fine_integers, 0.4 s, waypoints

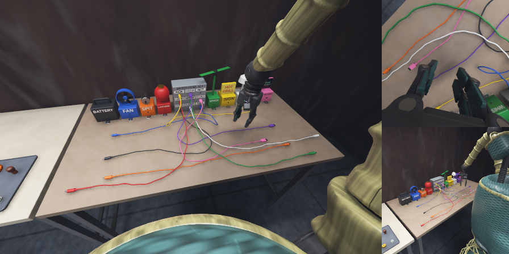R 596 -372 120, 4 -3 -100, 81 59 1, 46. Base. Head -13 44. Camera 130 -18 589, 70 -16 -70, -22 -98 0
59610,-37221,12010,14077,27575,-176,4606,0,0,0,-2210,7749

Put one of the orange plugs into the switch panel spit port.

52172,-48855,8483,19959,23888,-413,4607,-5,0,0,-2211,7747
